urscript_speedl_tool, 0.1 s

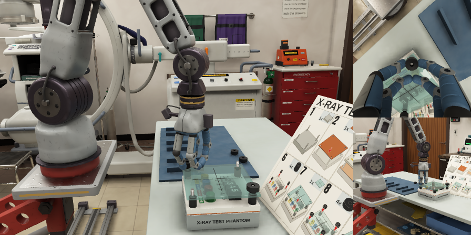R 35 305 675, 0 100 1, 55 -1 83, 21, tips 19 -19 146, 18 18 146, -18 7 142, -18 -7 142. Base. Camera 405, -1 26 97, 100 3 0

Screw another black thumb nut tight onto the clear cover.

speedl(in_tool([0.006, -0.040, 0.001, -0.03, -0.02, 2.23]), a=5)
rq_move(243)
set_thumb([0.000, 0.000, 0.000])
set_index([0.000, 0.000, 0.000])
set_middle([0.000, 0.000, 0.000])
set_ring([0.000, 0.000, 0.000])
set_base([0.000, 0.000, 0.00])
